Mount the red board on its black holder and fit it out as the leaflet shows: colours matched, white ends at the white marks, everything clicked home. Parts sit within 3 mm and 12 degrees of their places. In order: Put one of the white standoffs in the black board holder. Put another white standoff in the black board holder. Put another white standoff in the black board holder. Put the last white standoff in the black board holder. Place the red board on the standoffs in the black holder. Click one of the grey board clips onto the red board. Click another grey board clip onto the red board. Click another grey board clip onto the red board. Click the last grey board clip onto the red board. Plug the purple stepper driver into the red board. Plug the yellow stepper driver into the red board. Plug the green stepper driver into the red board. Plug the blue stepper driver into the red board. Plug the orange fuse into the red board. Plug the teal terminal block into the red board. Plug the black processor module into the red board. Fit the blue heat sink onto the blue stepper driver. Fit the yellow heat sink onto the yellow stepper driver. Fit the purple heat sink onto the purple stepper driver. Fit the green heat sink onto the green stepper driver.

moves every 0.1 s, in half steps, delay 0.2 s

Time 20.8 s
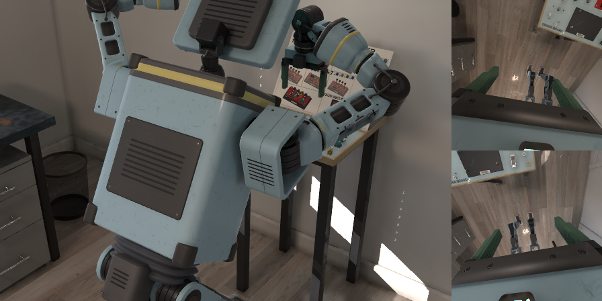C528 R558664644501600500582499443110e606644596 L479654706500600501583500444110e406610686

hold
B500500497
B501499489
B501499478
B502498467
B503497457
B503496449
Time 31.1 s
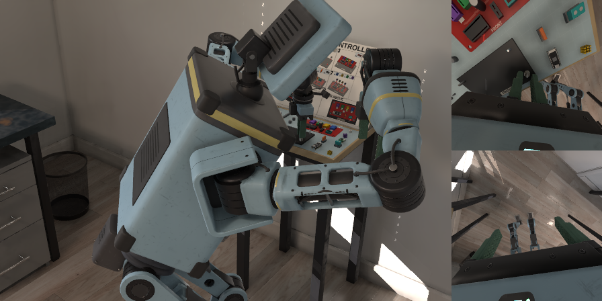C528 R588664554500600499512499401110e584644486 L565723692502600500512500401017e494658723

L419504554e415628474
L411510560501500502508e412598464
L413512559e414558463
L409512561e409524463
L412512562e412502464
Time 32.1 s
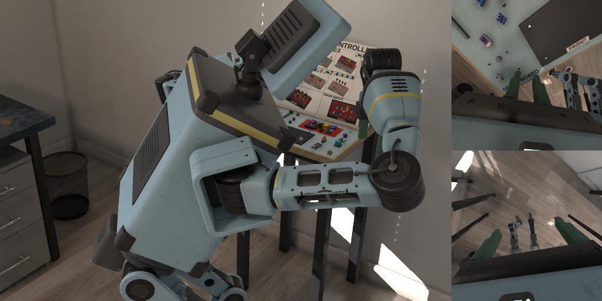C528 R588663554500600499512499401110e583644486 L526723719502600499512499401025e451687709

hold
hold
hold
L497510499501500502500
L497522499
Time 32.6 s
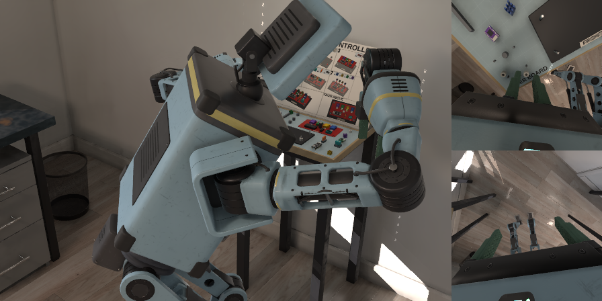C528 R588664554500600499512499401110e583644486 L523725721502600500512500401025e448685708

L497524499503498501500
L500520500
L500512500
hold
hold
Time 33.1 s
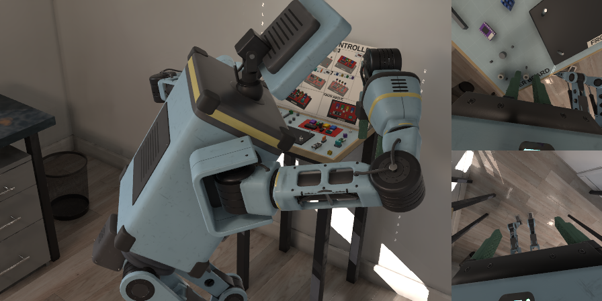C528 R588664554500600499512499401110e583644486 L523729721500600501513501401025e447685707

L500500500500500500482
hold
hold
hold
L502498499
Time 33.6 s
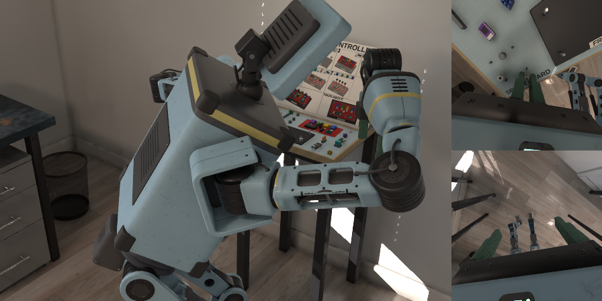C528 R588664554500600499512499401110e583644486 L523730721500600501513501401011e447685707

L504484498
L513470494
L537464480
L560468467
L565476465
L559484470
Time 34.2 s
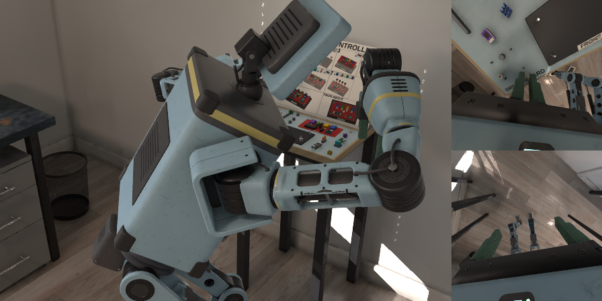C528 R588663554500600499512499401110e583644486 L526724719501600501513501401011e451684710

L537496480
L519506489
L509506496
hold
hold
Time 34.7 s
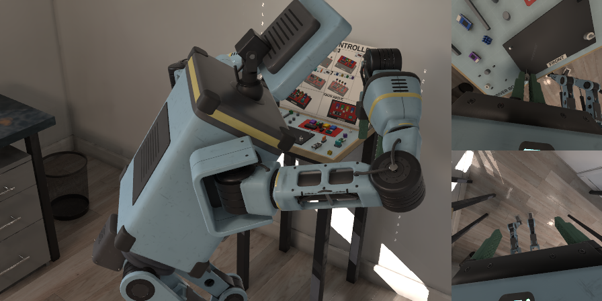C528 R588664554500600499512499401110e584644486 L539721712500600501513501401011e463679717

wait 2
L498504501497500499500
L499506503496500497500
L499506503
L501504502
L500504500
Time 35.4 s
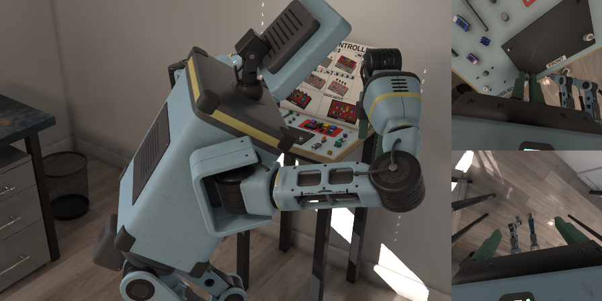C528 R588664554500600499512499401110e583644486 L539722713501600500513499401011e462680716

L500506500
L500506500
L500508500
L500512500
L500518500
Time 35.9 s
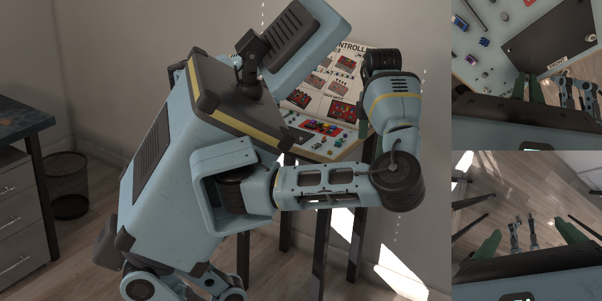C528 R588664554500600499512499401110e583644486 L539724713502600500513499401011e462680716

L500520500
L500518500
L500512500
hold
hold
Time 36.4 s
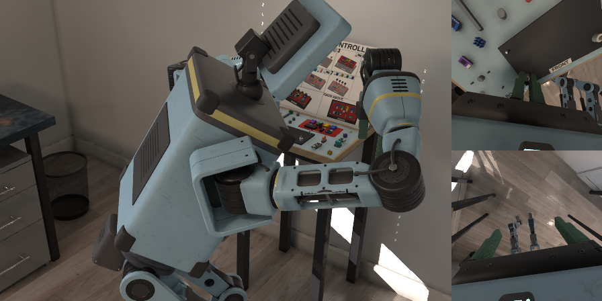C528 R588664554500600499512499401110e583644486 L539728713502600500513499401011e462680716

hold
L498502501500500500514
L498502501500500500506
L500498500
L500488500
L500474500
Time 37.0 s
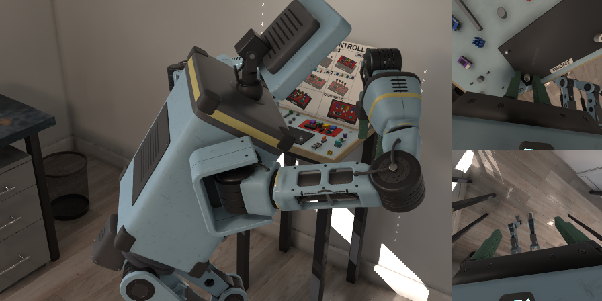C528 R588664554500600499512499401110e583644486 L539728713502600500513499401022e461680716

L497456504500494500500e504490503
L490448511500484500500
L472464529501466502500
L455490546501446502500
L449508551500436500500e456510477
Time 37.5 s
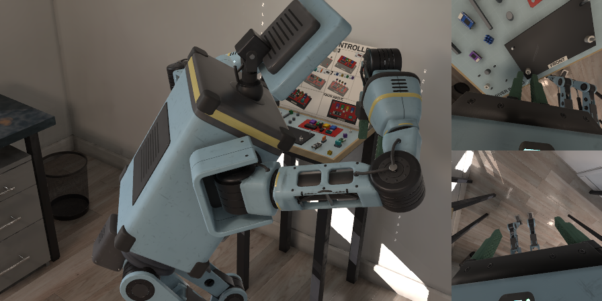C528 R588664554500600499512499401110e584644486 L538720714502600500518500402017e461679716

L448514549500436500500e456500477
L448516549501436502500e461498479
L450518548501440502500
L459520539501454502500
L472522529501470502500
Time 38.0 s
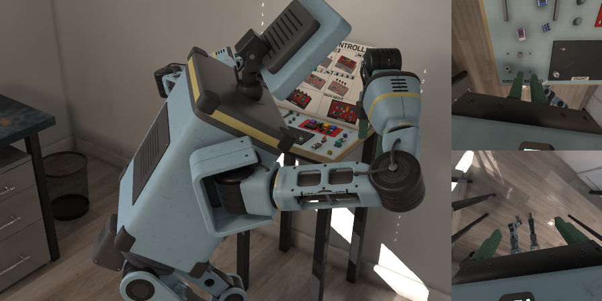C528 R588664554500600499512499401110e583644486 L525721727501600500568499426017e451682710

L485514516500484500500
L495506504
hold
hold
hold
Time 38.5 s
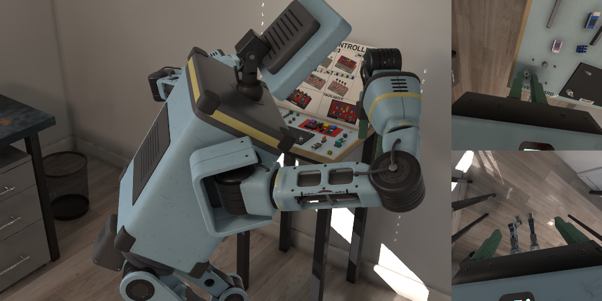C528 R588664554500600499512499401110e583644487 L518725733501600500584500446017e447684707

L500510500
L500520500
L500522500
L500518500
L500510500
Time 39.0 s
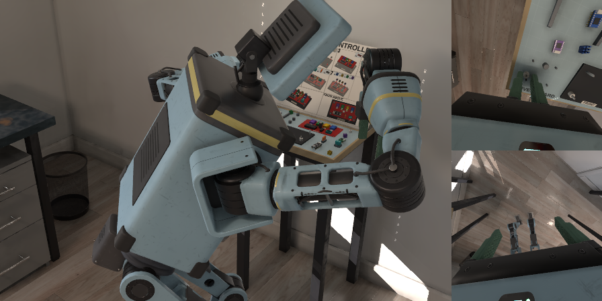C528 R588664554500600499512499401110e584644487 L518728733501600500584500446017e447684707

L500504500
hold
L500500500502500499490
hold
hold
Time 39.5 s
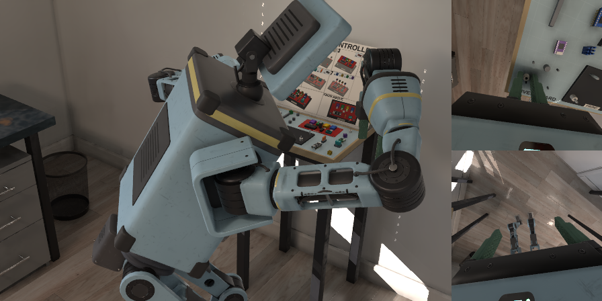C528 R588664554500600499512499401110e584644487 L519730733501600501584500446013e446684707

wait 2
L500492500
L504480498
L517474494
L535472490
L558478483
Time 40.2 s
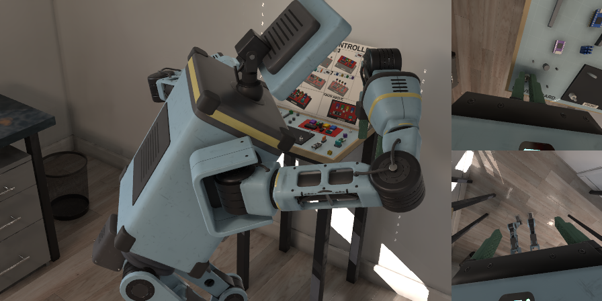C528 R588664554500600499512499401110e584644487 L519728733501600501584500446011e446684707

L576484479498500501500
L586486477
L582488477
L569490478
L556494482
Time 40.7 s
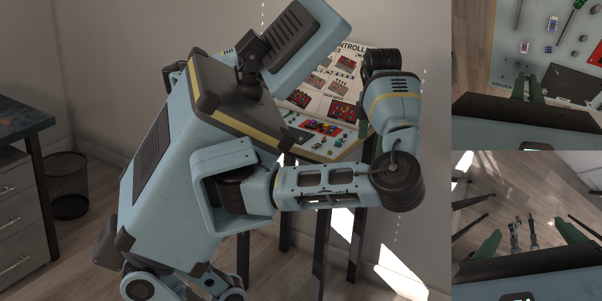C528 R588664554500600499512499401110e584644487 L535722728501600500584500446011e460680715

L537502489
L520508495
L508508498
hold
hold
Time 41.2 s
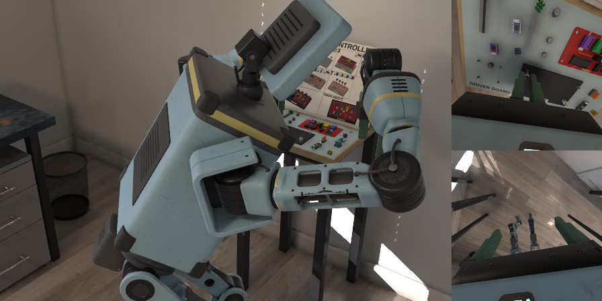C528 R588664554500600499512499401110e584644487 L548721725501600501584500446011e471674720

hold
hold
L500504500
L498508501501500497500
hold
L498504501
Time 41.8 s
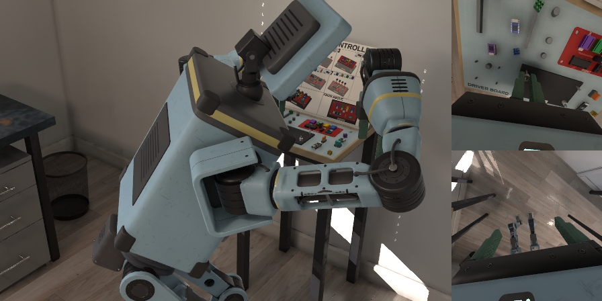C528 R588664554500600499512499401110e583644487 L548723724502600501584499446011e471675720

L501506502
L501508502
L500512500e498490501
L500518500e498490501
L500520500e500498500
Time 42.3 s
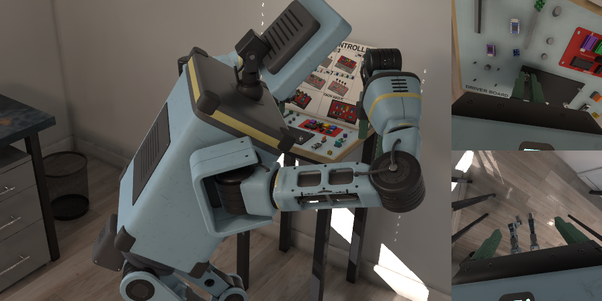C528 R588664554500600499512499401110e583644487 L548724725502600501584499446011e470675720

L500520500
L500512500
hold
hold
L500502500
L500502500498500501515
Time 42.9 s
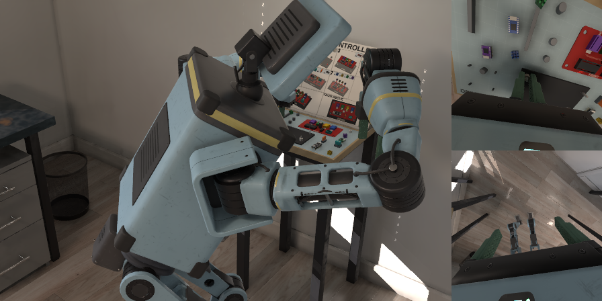C528 R588664554500600499512499401110e583644487 L548728725502600501584499446011e470674720

L500500500498500501506
L500500500500500500500
hold
L500498500
L500488500
L502474499
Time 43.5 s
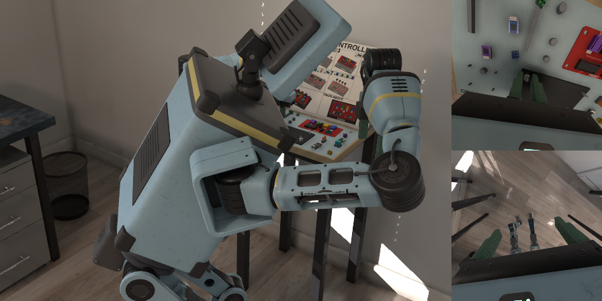C528 R588664554500600499512499401110e584644486 L548728725502600501584499446017e470674720

L510456498
L524444495
L556462487
L588486480
L606502476
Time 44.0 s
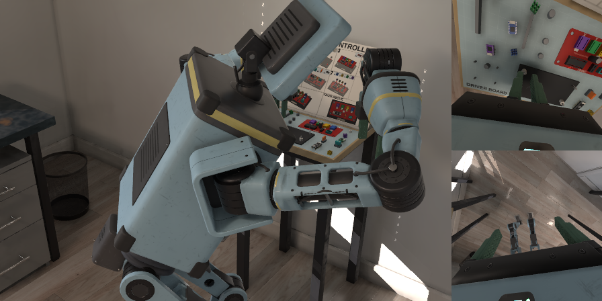C528 R588664554500600499512499401110e583644487 L551719724502600501584499446017e473673721

L608508475500500500509
L606512476
L606512476e609462488
L606512476500500500500e610474479
L608512475
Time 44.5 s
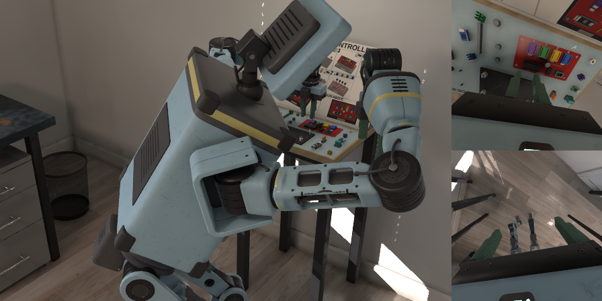C528 R588664554500600499512499401110e584644487 L577719718501600500584499446026e500660723

L608512475
L602514476
L578516483
L552518489
L525514497
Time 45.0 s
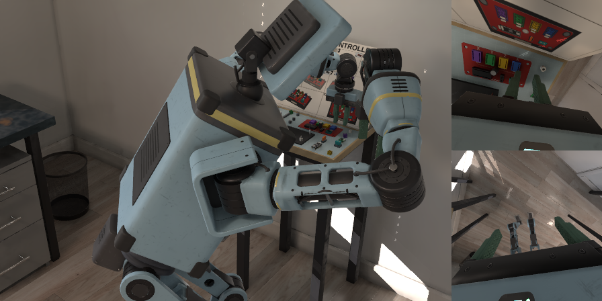C528 R588664554500600499512499401110e583644487 L606722711501600500584500446026e530654714

hold
hold
hold
hold
L498508501
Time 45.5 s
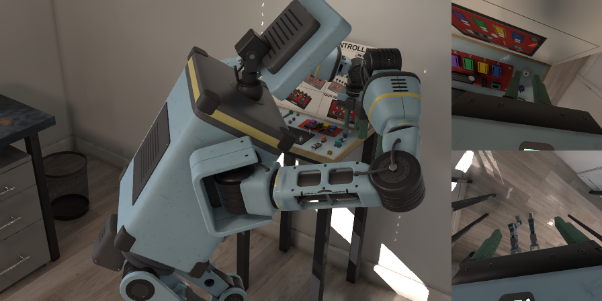C528 R588664554500600499512499401110e583644486 L613724710501600500584499446026e537655710

L497518504
L497522504498500501500
L499520503
L500512500
L500504500
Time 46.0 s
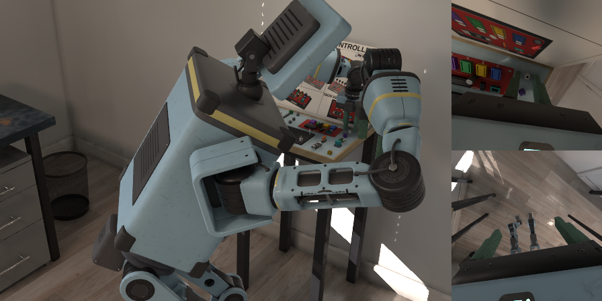C528 R588664554500600499512499401110e584644486 L612728710501600499584499446026e537656710

hold
L500500500500500500481
hold
hold
hold
hold
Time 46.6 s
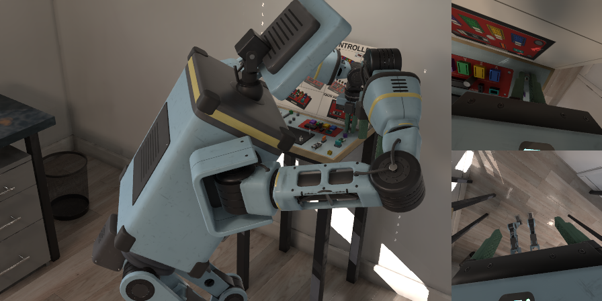C528 R588664554500600499512499401110e583644486 L612729710501600499584499446011e537657710

hold
L491494500
L476482496
L452476492
L421476487e421498540
L401478483
L396478481
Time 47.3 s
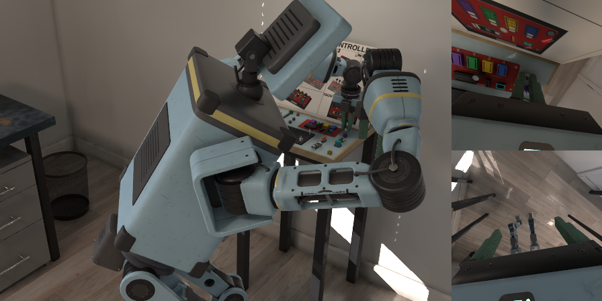C528 R588664554500600499512499401110e584644486 L605725709501600500584499446011e526655716

L400480481
L413486484
L432494488
L456504492
L479508497
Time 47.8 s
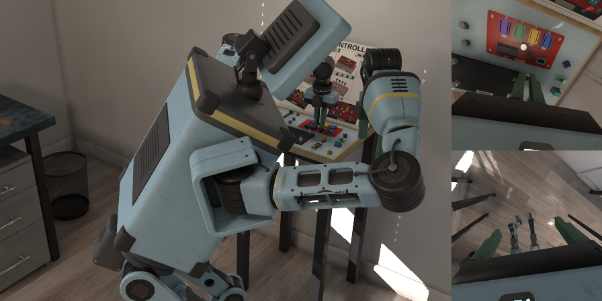C528 R588664554500600499512499401110e584644486 L581721705502600500584498446011e506658722

L493504499
hold
hold
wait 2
L501504502502500499500
L501508502
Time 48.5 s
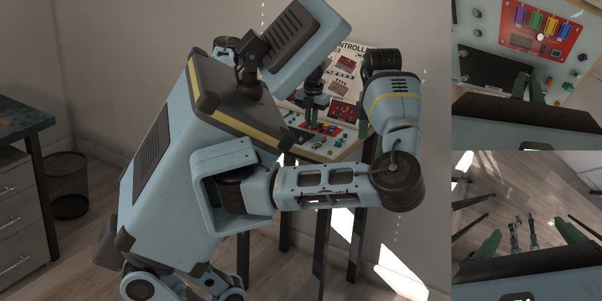C528 R588664554500600499512499401110e583644487 L575721704501600500584499446011e500660723

L500508500502500499500
L500506500
L500506500
L500508500
L500512500
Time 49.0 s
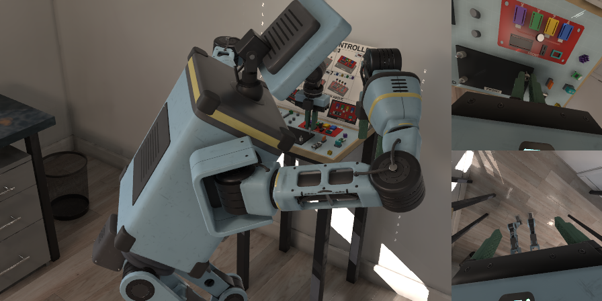C528 R588664554500600499512499401110e583644487 L575723704502600501584499446011e500660723

L500518500
L500522500
L500520500
L500512500
hold
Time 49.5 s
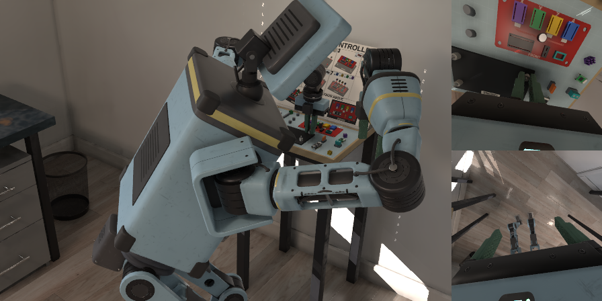C528 R588664554500600499512499401110e583644487 L575727704502600501584499446011e501660723

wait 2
L500502500
L500502500500500500515
L500500500500500500506
L500500500
hold
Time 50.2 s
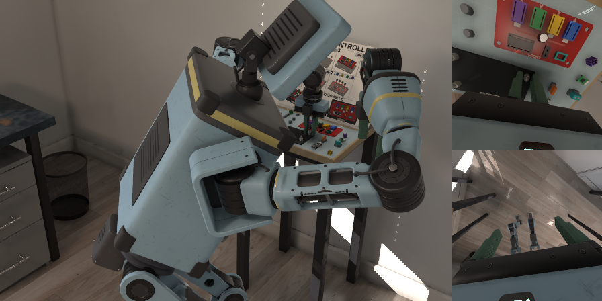C528 R588664554500600499512499401110e583644487 L575728704502600501584499446025e501661723

L500498500
L500488500
L503476501
L509460509
L518454525
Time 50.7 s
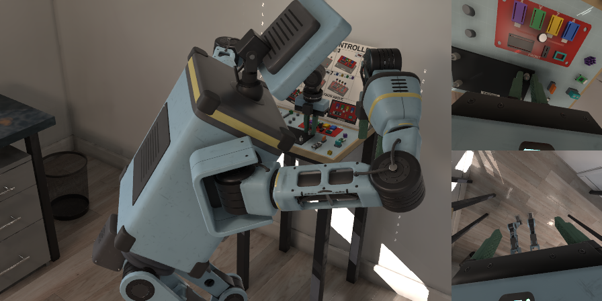C528 R588664554500600499512499401110e583644487 L575726704502600501584499446017e501660723

L539470550
L552492568e544492495
L546508560e543496493
L530516539500500500510
L516510519500500500500
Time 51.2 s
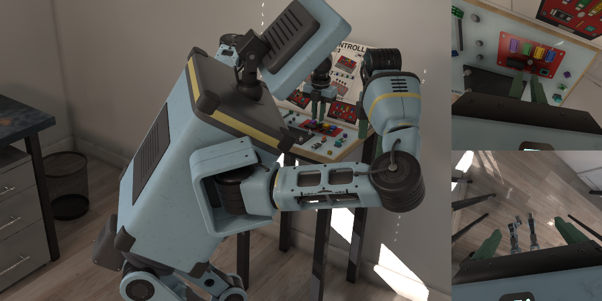C528 R588664554500600499512499401110e583644486 L584719715501600501584499446017e506658722

hold
L500500500
hold
hold
hold
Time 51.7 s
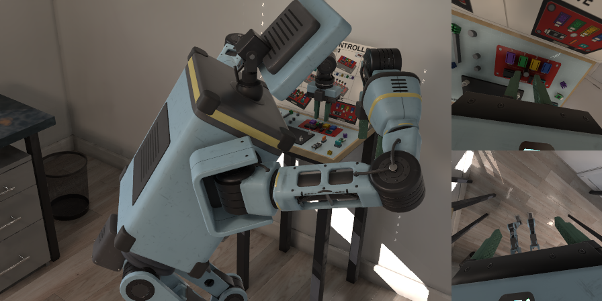C528 R588664554500600499512499401110e583644487 L587721719501600500584499446027e510657721

hold
L499514498
L497526499
L497528499
L497522499
L500514500
hold
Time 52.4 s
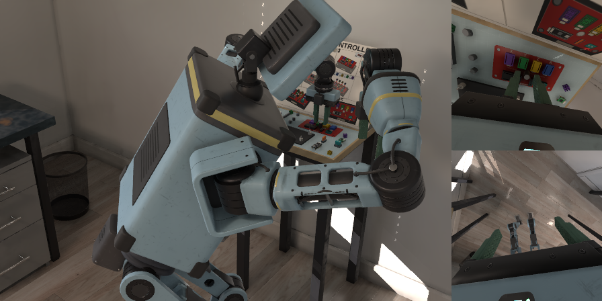C528 R588664554500600499512499401110e583644487 L587725719501600500584499446027e510658721

L500502500
L500500500500500500480
hold
L500500500
hold
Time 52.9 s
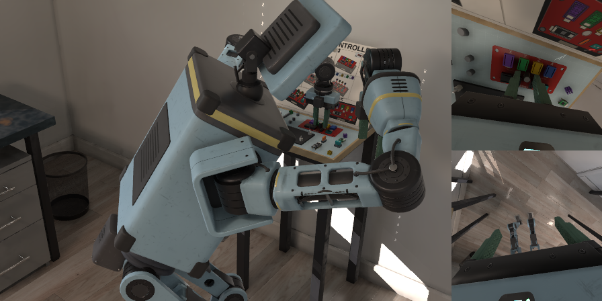C528 R588664554500600499512499401110e583644487 L587727719501600500584499446021e510658721

L500496500
L500480500
L492462497
L464456486
L430462474500502500500
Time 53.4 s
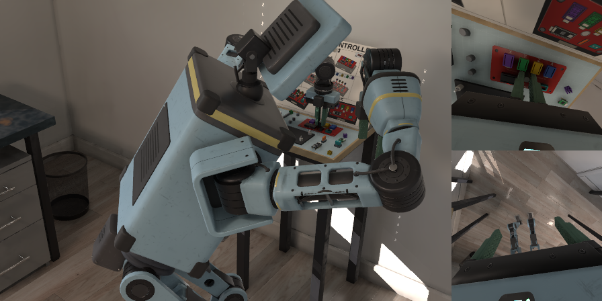C528 R588664554500600499512499401110e583644487 L586725719501600500584499446012e510658721

L409476468500504500500
L407490467
L414498468499502503500
L427502473499502503500
L449506482
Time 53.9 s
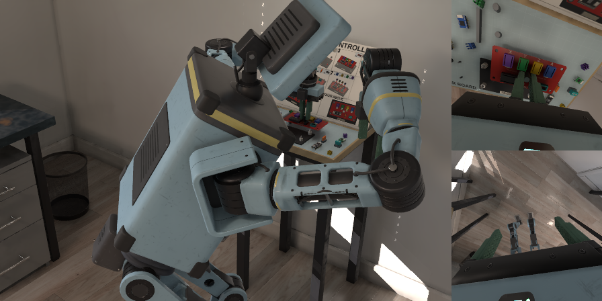C528 R588664554500600499512499401110e583644486 L569717712502600501583499445012e492663723

L472510489
L488508494
L497504499
hold
hold
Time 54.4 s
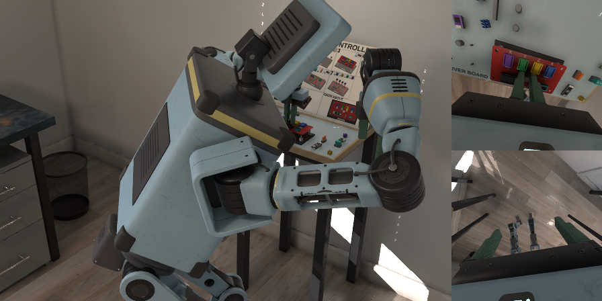C528 R588664554500600499512499401110e584644486 L557719708501600501583499444012e481670723

hold
hold
L500500500
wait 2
L500504500
L499510498499502498500
L499510498
L498506501
L500504500
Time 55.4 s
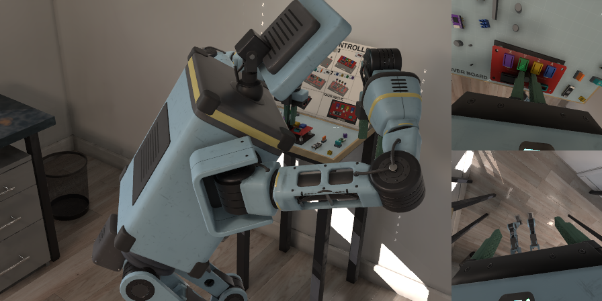C528 R588664554500600499512499401110e583644487 L557720708501600500582499443012e481670722

L500506500
L500508500
L500508500
L500508500
L500508500
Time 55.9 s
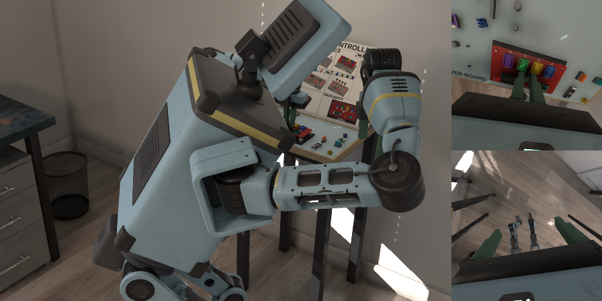C528 R588664554500600499512499401110e583644487 L557722708502600500582499443012e480670722

hold
hold
hold
L500502500500500500514
L500502500500500500507
L500500500
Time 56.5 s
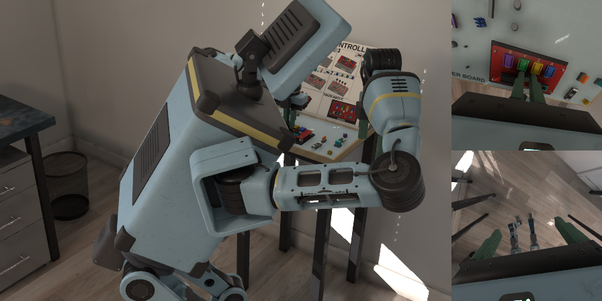C528 R588664554500600499512499401110e583644487 L557723708502600500582499443012e480670722

hold
L500496500
L500484500
L501472502
L502466510
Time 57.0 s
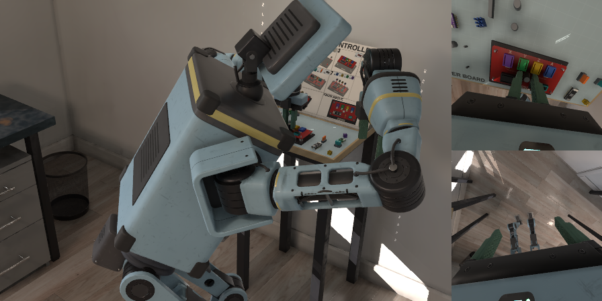C528 R588664554500600499512499401110e583644487 L557723708502600500582499443019e480670722

L502470523
L505492548
L508514569500500500507
L510528577
L509530571501500502500
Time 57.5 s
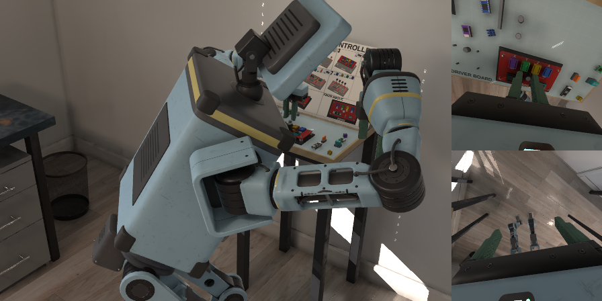C528 R588664554500600499512499401110e583644486 L557717713502600500582499443019e480670722

L507528552
L504524531
L502514513
hold
L500500500
